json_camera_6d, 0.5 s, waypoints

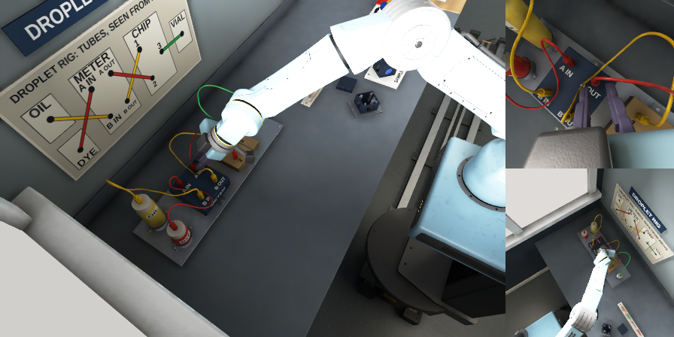R -131 -12 741, -60 55 58, -27 -82 50, 22. Camera 1545, -6 -52 -85
{"arm": {"position": [-0.131, -0.012, 0.741], "rotation": [-0.753, -0.148, -0.641, -0.267, -0.821, 0.504], "gripper": 0.022}}

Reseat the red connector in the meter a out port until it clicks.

{"arm": {"position": [-0.053, -0.059, 0.685], "rotation": [-0.768, -0.132, -0.627, -0.274, -0.817, 0.508], "gripper": 0.022}}
